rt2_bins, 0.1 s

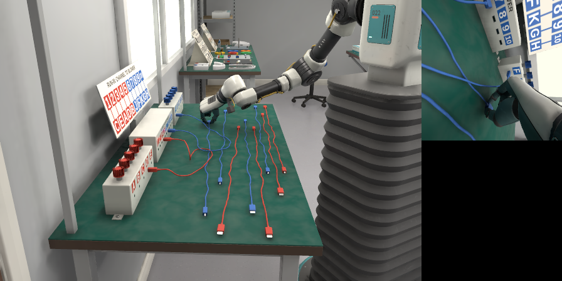R 347 -596 15, -24 -48 -85, 89 -45 0, 2, tips 15 35 124, 15 60 126, 7 44 67, -9 40 59, -21 40 54. Base. Camera 1034 807 507, -41 -84 -35, -89 45 -1

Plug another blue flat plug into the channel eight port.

0 128 129 133 128 128 128 255 128 129 127 128 127 127 128 128 127 128 129 128 128 129 127 128 128 128
